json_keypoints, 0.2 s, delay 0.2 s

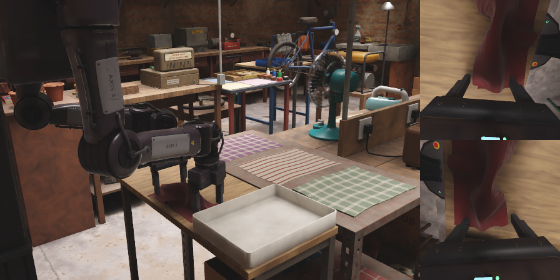R 401 -87 15, 0 0 -100, 97 25 0, 90. L 388 95 15, 1 -1 -100, -100 1 -1, 84. Base. Camera -176 -902 526, 56 77 -30, 80 -59 -3
{"right": {"points": [400.9, -86.9, 134.9, 348.1, -101.0, 14.9, 454.2, -73.3, 15.0]}, "left": {"points": [387.1, 96.1, 134.7, 335.8, 95.3, 14.4, 440.0, 94.7, 15.1]}, "base": [0.0, 0.0, 0.000]}

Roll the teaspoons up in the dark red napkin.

{"right": {"points": [399.4, -87.4, 134.8, 358.1, -97.7, 14.8, 440.6, -77.5, 14.8]}, "left": {"points": [386.8, 96.1, 134.4, 346.3, 95.2, 14.1, 428.8, 94.8, 14.7]}, "base": [0.0, 0.2, 0.000]}
